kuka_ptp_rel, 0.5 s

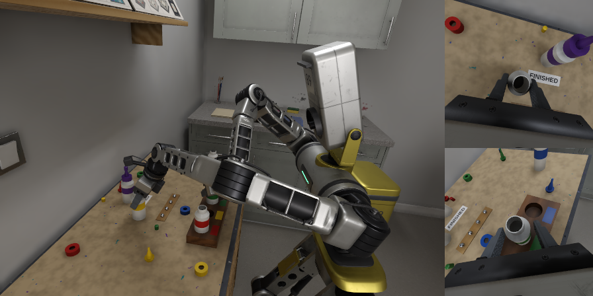R joints 130 -4 -126 108 -76 91 -25, 393 -100 962, 34 -65 -68, -89 -46 0, 60. L joints 108 -2 -119 53 -78 59 -133, 635 -18 959, 46 -6 -89, -14 -99 0, 43. Torso joints 350. Base. Camera 362 685 1481, 1 -91 -40, -100 -4 6

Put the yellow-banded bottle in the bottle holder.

R: PTP_REL {A1 2.67, A2 1.92, A3 1.87, A4 0.08, A5 1.51, A6 2.01, A7 -2.57}
L: PTP_REL {A1 2.53, A2 2.09, A3 1.46, A4 4.16, A5 0.65, A6 1.04, A7 -1.68}
L: GRIP(39.6)
